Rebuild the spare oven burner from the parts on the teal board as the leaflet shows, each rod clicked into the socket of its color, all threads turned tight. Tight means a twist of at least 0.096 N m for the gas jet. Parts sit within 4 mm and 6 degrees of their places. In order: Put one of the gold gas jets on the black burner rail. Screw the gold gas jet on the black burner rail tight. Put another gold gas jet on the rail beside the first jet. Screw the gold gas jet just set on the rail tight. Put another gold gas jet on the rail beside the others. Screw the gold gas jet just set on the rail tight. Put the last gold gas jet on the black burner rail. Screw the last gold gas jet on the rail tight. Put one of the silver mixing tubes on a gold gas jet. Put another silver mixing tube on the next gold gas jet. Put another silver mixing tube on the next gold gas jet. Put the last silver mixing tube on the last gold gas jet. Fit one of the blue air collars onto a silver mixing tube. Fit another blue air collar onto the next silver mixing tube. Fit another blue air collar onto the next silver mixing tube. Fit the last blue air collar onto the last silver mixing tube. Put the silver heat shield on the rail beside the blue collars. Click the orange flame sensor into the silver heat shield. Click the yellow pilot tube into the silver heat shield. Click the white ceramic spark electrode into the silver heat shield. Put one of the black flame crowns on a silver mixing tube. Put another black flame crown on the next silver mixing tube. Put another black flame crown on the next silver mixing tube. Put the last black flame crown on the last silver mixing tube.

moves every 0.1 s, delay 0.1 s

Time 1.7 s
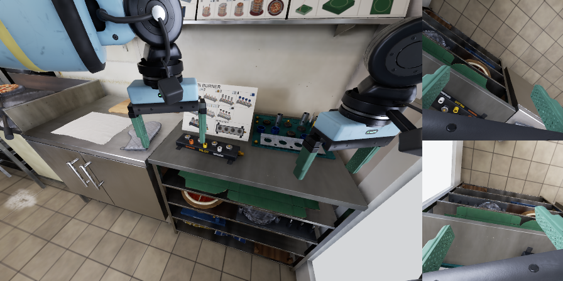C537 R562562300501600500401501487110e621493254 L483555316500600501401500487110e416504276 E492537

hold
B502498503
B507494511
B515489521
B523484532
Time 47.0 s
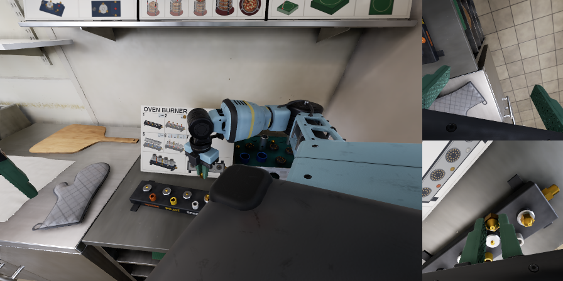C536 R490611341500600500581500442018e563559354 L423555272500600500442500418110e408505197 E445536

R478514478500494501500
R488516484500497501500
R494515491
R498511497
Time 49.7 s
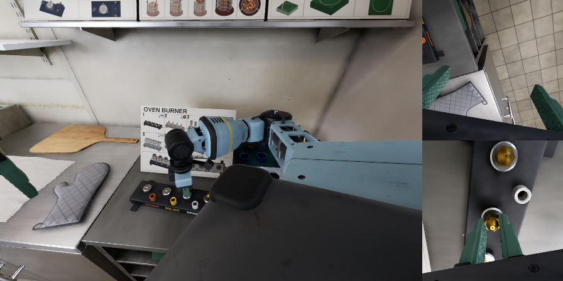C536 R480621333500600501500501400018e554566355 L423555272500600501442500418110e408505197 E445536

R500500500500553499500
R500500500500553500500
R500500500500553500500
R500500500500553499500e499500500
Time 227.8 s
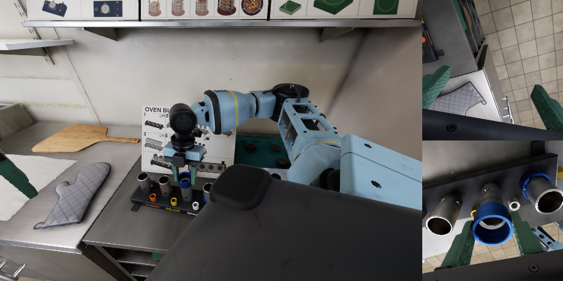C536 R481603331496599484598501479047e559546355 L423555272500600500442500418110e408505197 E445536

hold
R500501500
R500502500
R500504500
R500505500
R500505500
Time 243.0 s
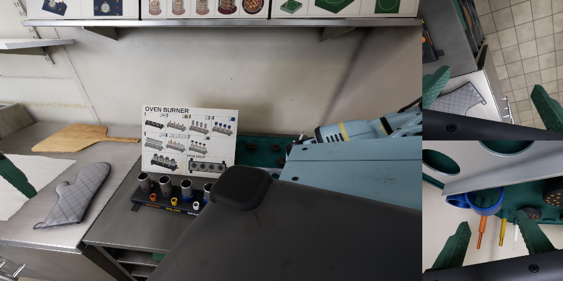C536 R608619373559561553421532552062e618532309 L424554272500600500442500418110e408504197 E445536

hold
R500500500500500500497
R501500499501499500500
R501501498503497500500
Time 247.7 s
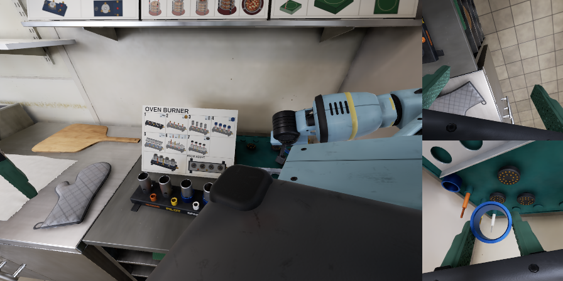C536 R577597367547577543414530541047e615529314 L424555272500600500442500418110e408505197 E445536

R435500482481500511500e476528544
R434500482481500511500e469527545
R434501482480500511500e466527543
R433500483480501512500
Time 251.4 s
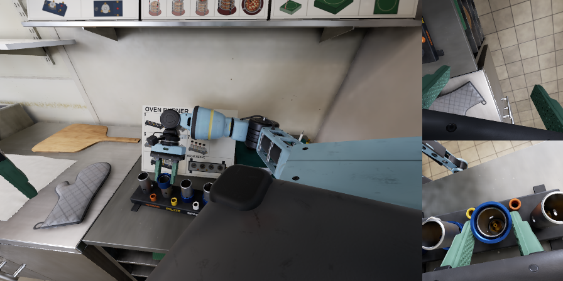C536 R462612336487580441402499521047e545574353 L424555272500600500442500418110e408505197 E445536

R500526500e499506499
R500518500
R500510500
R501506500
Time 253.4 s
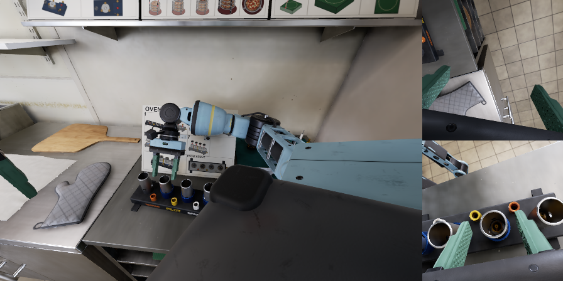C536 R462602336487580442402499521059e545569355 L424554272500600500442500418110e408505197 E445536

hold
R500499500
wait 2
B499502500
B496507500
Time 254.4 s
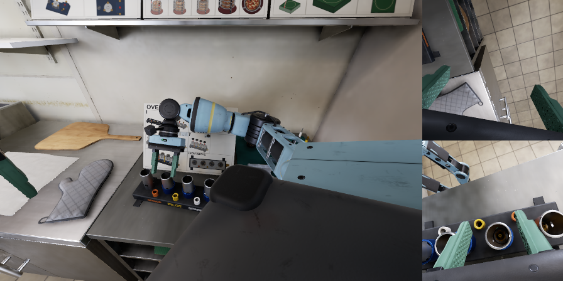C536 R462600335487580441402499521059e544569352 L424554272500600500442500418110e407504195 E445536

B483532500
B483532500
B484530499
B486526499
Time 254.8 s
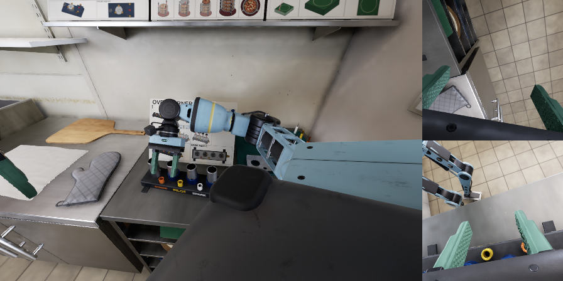C536 R462600336487580441402499521059e544569353 L424554272500600501442500418110e408505195 E445536

B488521500
B492514500
B497506500
hold
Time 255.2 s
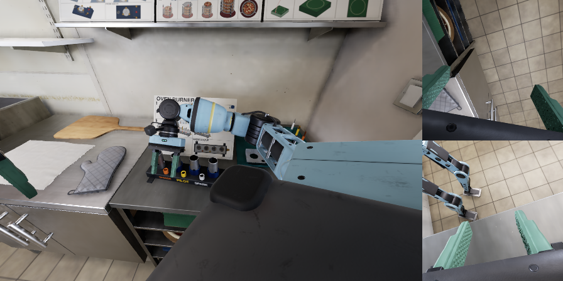C536 R462600336487580442402499521059e544569355 L424554272500600501442500418110e408505197 E445536

hold
hold
hold
hold
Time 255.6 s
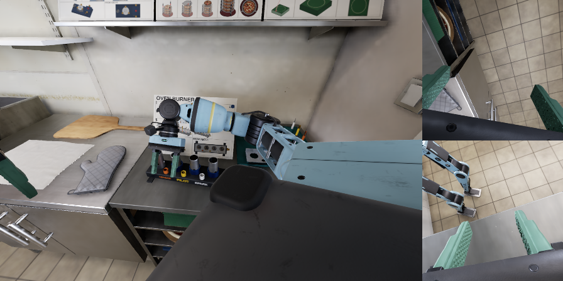C536 R462600335487580441402499521059e544569354 L424554272500600500442500418110e408504196 E445536

hold
hold
R504490502
R511480504501500500500
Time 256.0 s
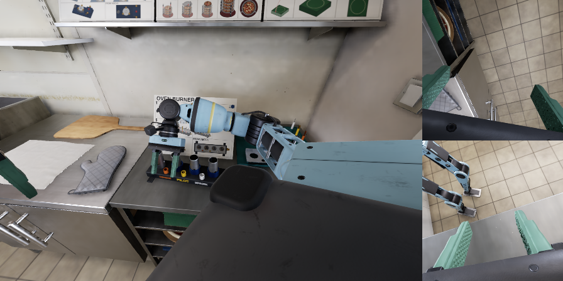C536 R462600336487580441402500521059e545568355 L424554272500600500442500418110e408505197 E445536

R525477510503500500500
R539482516504500499500
R551489521505501498500
R558495524507501498500
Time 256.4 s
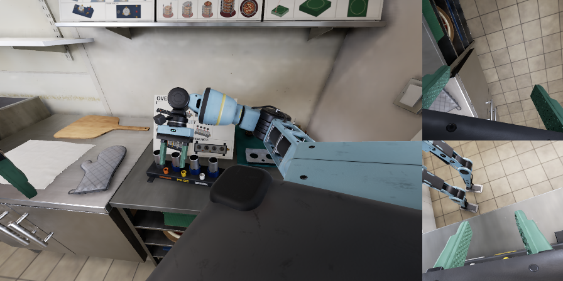C536 R476591341487583445402499521059e559562355 L424554272500600501442500418110e408505197 E445536

R560500525508500498500
R561503525508500498500
R560504524508500498500
R560504525508500498500
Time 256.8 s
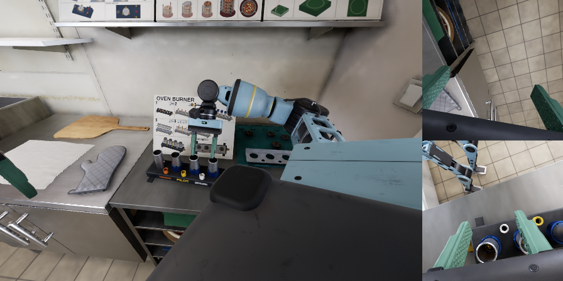C536 R502592352489589456402499522059e582553348 L424554272500600501442500418110e408505197 E445536

R560505525509501498500
R561505525509501497503
R561504525509500497500e534479472
R561504526510500497500
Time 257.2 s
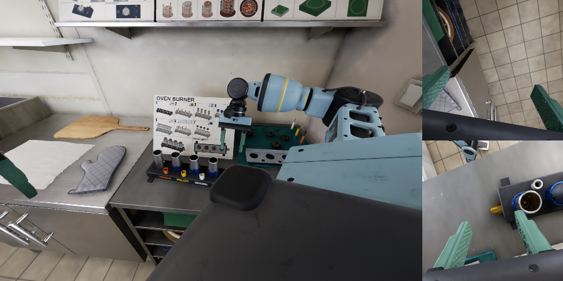C536 R529594362492594468403499523062e599542336 L424554272500600501442500418110e408505197 E445536

R560504526510501497500
R561505526510501497500
R560504525510501497500
R561504525510501497500
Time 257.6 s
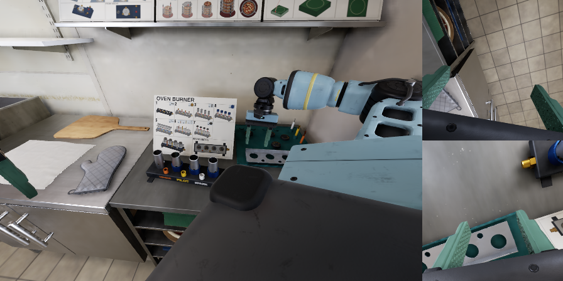C536 R555596374495598482403499524062e609534324 L424555272500600501442500418110e408505197 E445536

R561504525509500497500e514494479
R561504525509500498500e511498483
R560505526509501498500e509500486
R560507525509501497500
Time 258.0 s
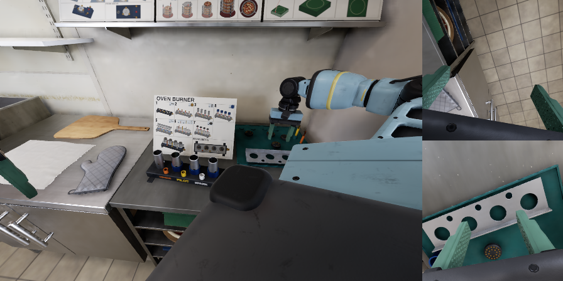C536 R582598384498600496403499525062e614532316 L424554272500600500442500418110e408505197 E445536

R559510525509501497500
R558513525509501497500
R557517524508501498500
R555522523507500498500
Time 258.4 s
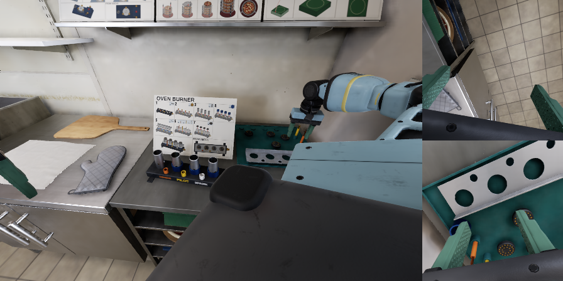C536 R608603395501600509403499526062e615535316 L424554272500600501442500418110e408505197 E445536

R547528520506500498500
R536532517505501498500
R523532512
R513529507
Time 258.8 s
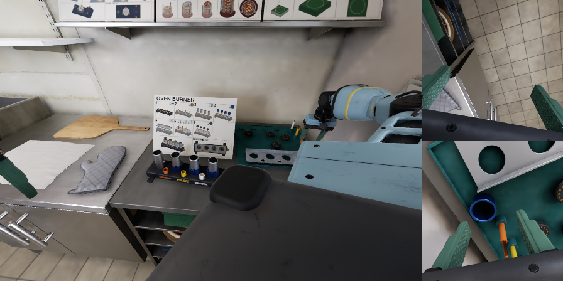C536 R627616403503599516404499527062e613543321 L424554272500600501442500418110e408505197 E445536

R505523504
R502517502
R500509501
hold
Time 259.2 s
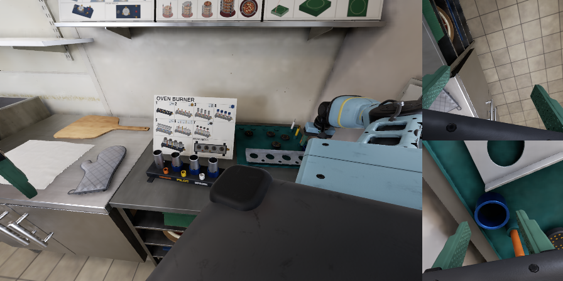C536 R630625404503599516404499527062e611547324 L424554272500600501442500418110e408505197 E445536

R499500500
hold
R499501500
R499506500
R499511500
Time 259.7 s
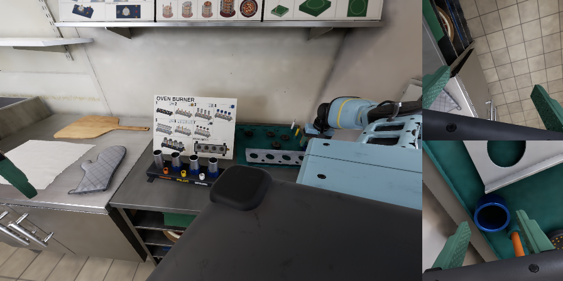C536 R629626404503599516404499527062e611547324 L424554272500600500442500418110e408505197 E445536

R499512500
R499511500
R500508500
R500504500
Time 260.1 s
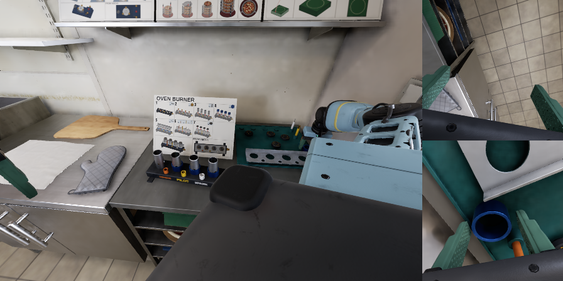C536 R629631404503599516404499527062e610549325 L424554272500600500442500418110e408505197 E445536

hold
hold
R501500499500499500460
R501500499500499500460
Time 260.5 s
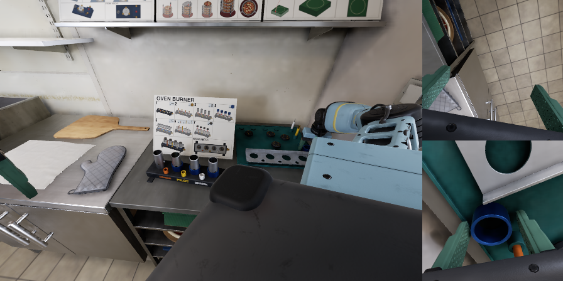C536 R629631404503599516404499526061e610549325 L424554272500600500442500418110e408505197 E445536

R500500500500500500460
R499500500500501500460
R500500500500500500490
R500500500500500500490
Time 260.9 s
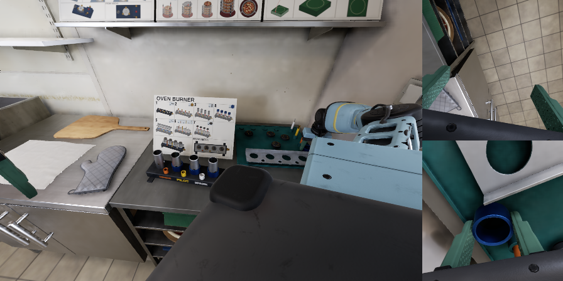C536 R629631404503599516404499526047e610549325 L424554272500600500442500418110e408505197 E445536

R500500500500500500490
hold
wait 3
R499489500
R497476500
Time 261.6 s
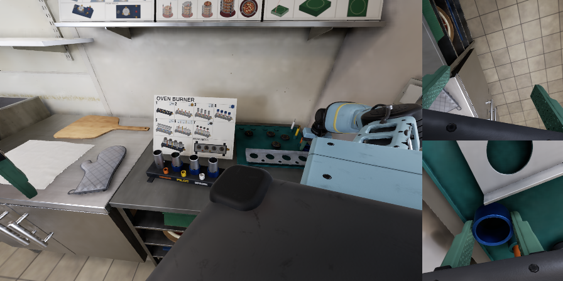C536 R629630404503599517404499527047e611548325 L424554272500600500442500418110e408505197 E445536

R489466498
R478460496
R465459494e509480484
R453464492
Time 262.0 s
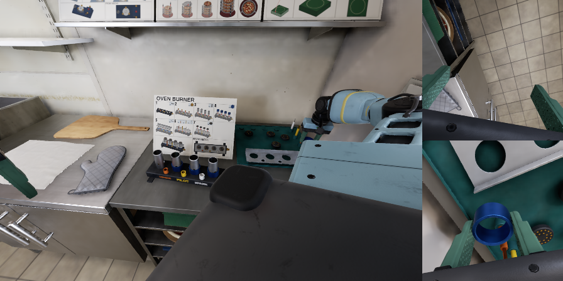C536 R620613403504599517404499527047e614540319 L424554272500600500442500418110e408505197 E445536

R445471491500499501500
R441477490
R439483489
R437487489
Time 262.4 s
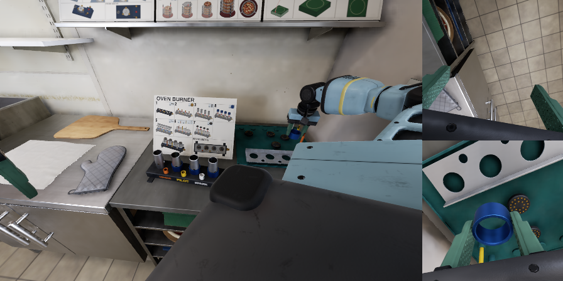C536 R595602398504598517403499526047e614533316 L424555272500600500442500418110e408505197 E445536

R437490489499499500500
R437492489
R437494489500499501500e489507517
R437496489500499501500e486511521
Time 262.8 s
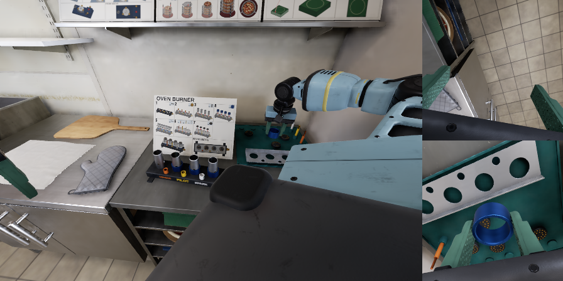C536 R567598393504598517403500525047e610533322 L424554272500600500442500418110e408505197 E445536

R437496489e482513525
R436496489500499500500
R437496489
R437496489
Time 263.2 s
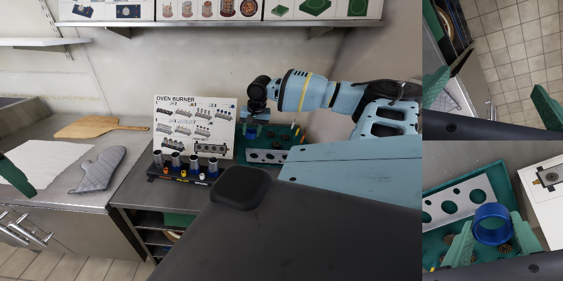C536 R540595388504598517403500524047e601540335 L424554272500600500442500418110e408504197 E445536

R437496489500499500500
R437496489
R437496489
R437496489500499501500
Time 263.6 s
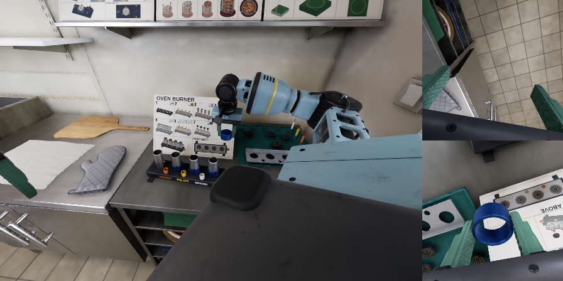C536 R512593384504598517403500523047e582553348 L424554272500600500442500418110e408504197 E445536

R437496489e443521520
R437496489500499500500
R437496489
R437497489e440502506
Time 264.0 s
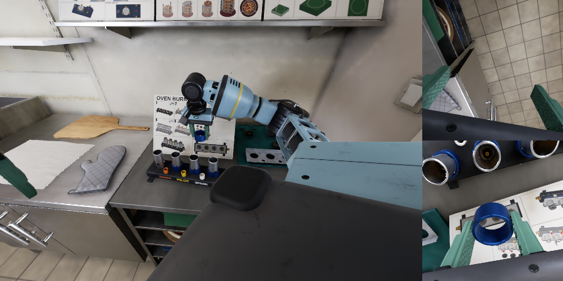C536 R485591379503598517402499522047e555561355 L424554272500600500442500418110e408504197 E445536

R437499489e444490502
R439500490501499501500e444491498
R445506490e449499494
R452512491e455503492
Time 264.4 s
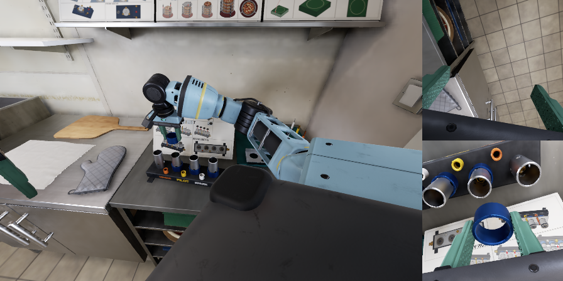C536 R458592375503598517402499521047e530559355 L424555272500600500442500418110e408505197 E445536

R463517494
R475521496
R488520498
R496516500
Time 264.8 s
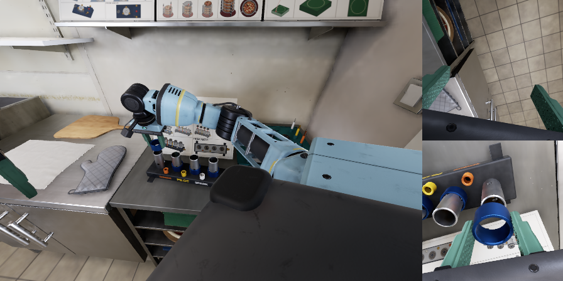C536 R446599373503598517402499521047e520562352 L424554272500600500442500418110e408504197 E445536

R499509500
hold
hold
hold
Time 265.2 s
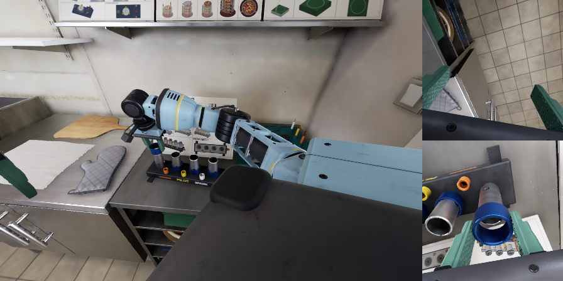C536 R446602373502598518402499521047e520563352 L424554272500600500442500418110e408504197 E445536

hold
R501502500
R501503500
R501504500
R500505500
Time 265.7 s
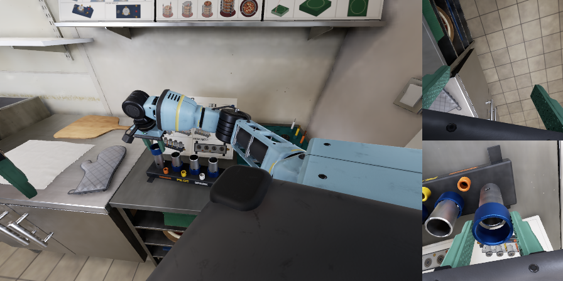C536 R446603373502598517402499521047e520563352 L424554272500600500442500418110e408504197 E445536

R500506500
R500506500
R500504500
hold
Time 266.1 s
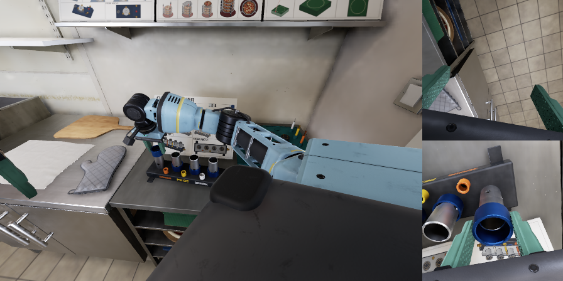C536 R446605372502598517402499521047e520564352 L424554272500600500442500418110e408504197 E445536

R500500500
hold
R500501500
R500509500
R500520500
R500529500
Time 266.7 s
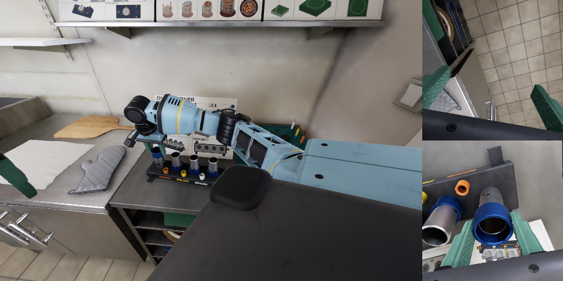C536 R446610372502598517402499521047e520566351 L424554272500600501442500418110e408504197 E445536

R500533500
R500528500e501509498
R500519500
R500511500
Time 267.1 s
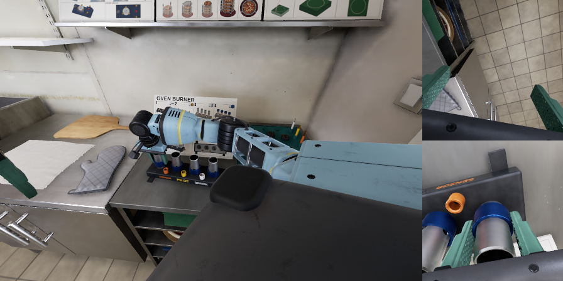C536 R446621373502598517402499521047e521571350 L424554272500600501442500418110e408504197 E445536

R501507500
R500503501
hold
hold
R500501500500500500512
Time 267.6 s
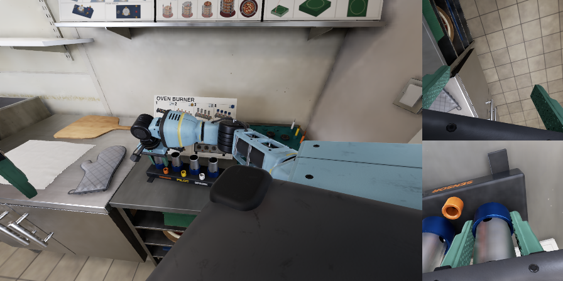C536 R446623373502598517402499521047e520572350 L424554272500600501442500418110e408505197 E445536

hold
hold
hold
R500498500
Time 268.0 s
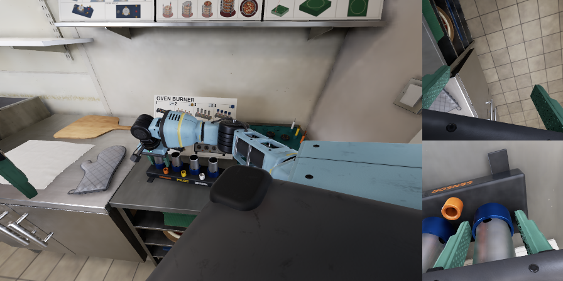C536 R446623373502598517402499521059e521572350 L424554272500600500442500418110e408505197 E445536

R500491500
R500480500
R500467500
R501457500500500500497
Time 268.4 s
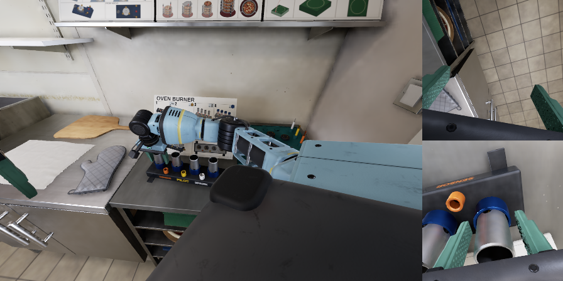C536 R446615373502598517402498521059e521569351 L424554272500600500442500418110e408505197 E445536

R504450501500498500500
R509448502499496499496e505475506
R519458504499493499500
R531471506499490500494
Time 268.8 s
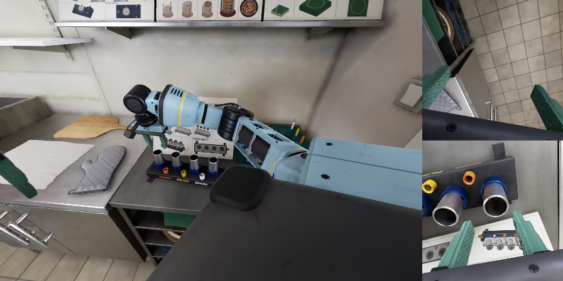C536 R451594373502598517401499515052e524559354 L424554272500600500442500418110e408504197 E445536

R544487508498487500500
R554499510498484500493
R558507511498482500500
R559508511498481500494
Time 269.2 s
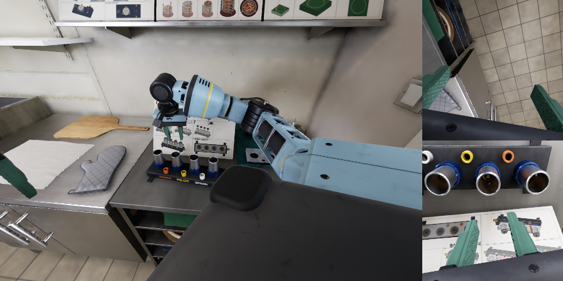C536 R473592377497599515400499491039e547559356 L424554272500600501442500418110e408504196 E445536

R559509511497479499500
R559509511497478499494
R560509511497478499500
R560509511498477499493
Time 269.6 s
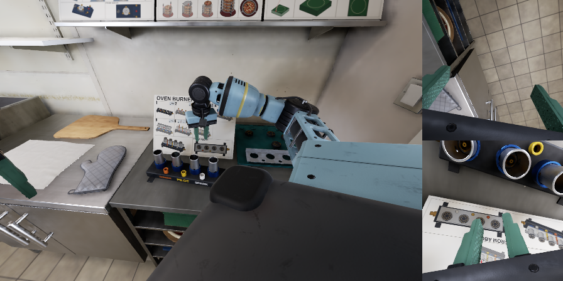C536 R499596382494599510408499460027e574555351 L424554272500600501442500418110e408504197 E445536

R560509511498476498500
R560509511498477498497
R560509511498477498500
R560509511498477498500
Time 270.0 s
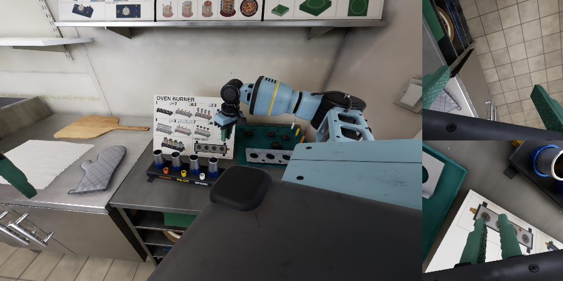C536 R525600387494600506428500430017e593547341 L424554272500600501442500418110e408504197 E445536

R560509511498477498500e527486478
R561509511499477498500e524490479
R560510512499478498500
R560511511499479498500
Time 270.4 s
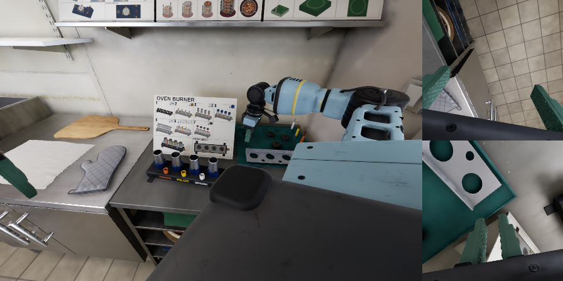C536 R551605392495600502456499410017e603542333 L424554272500600501442500418110e408505197 E445536

R560514511500481497500
R558515511500482498500
R551519510500484498500
R544522508500487498500
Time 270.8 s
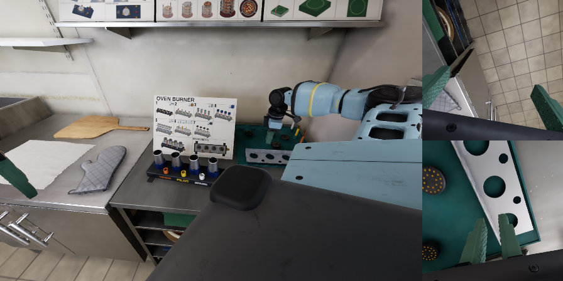C536 R576612396498600500481500402017e607540328 L424555272500600501442500418110e408505197 E445536

R532523506500491499500
R522523505500495499500
R512521503
R505516501
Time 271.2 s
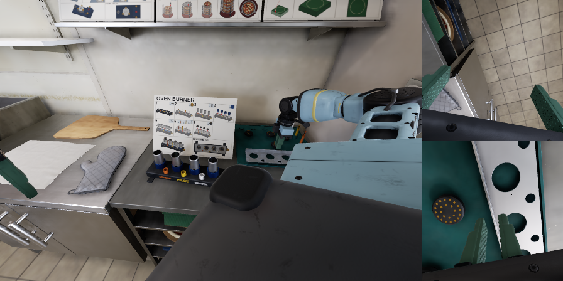C536 R586622398499600499490499400017e607541329 L424555272500600501442500418110e408505197 E445536

R501509500
hold
hold
R500504499
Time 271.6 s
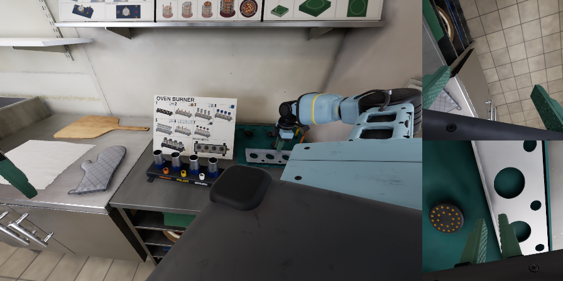C536 R587625398499600500490499400017e606542329 L424555272500600501442500418110e408505197 E445536

R500508499500499500500
R500511500
R500510500
R500508500
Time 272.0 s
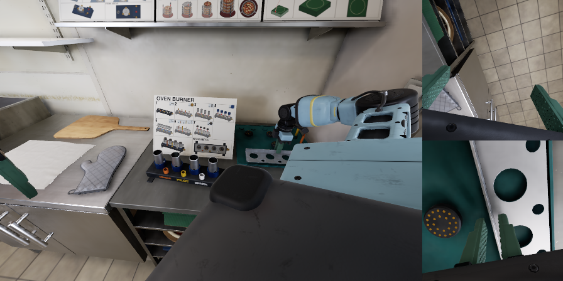C536 R587629398499600499491499400017e605542330 L424555272500600500442500418110e408505197 E445536

R500504500
hold
hold
R500500500501500500483
